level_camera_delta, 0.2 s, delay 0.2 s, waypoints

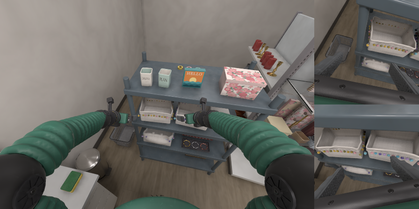R 183 558 462, -11 74 67, 99 -1 17, 110. L -187 556 464, 10 73 67, 99 1 -15, 110. Base. Head 0 45. Camera 931, 0 70 71, 100 0 0

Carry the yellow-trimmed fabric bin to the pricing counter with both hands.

R484520494504508501500 L524521492507491499500 B499500500 E505503
